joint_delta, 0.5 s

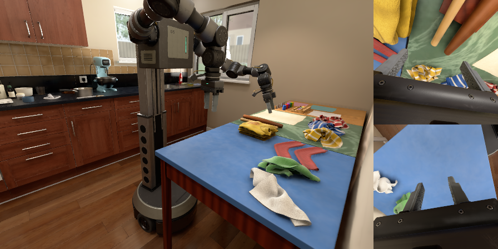R joints 102 32 -122 108 -63 2 104, 496 -249 1082, 0 -1 -100, -87 49 0, 50. L joints 51 31 -42 63 -67 -44 91, 674 345 981, 37 0 -93, -1 100 0, 110. Torso joints 934. Base. Camera 831 -950 1266, -52 79 -33, 83 55 2

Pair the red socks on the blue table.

R502503501509499497505500 L497503503512493497509500 B622500502
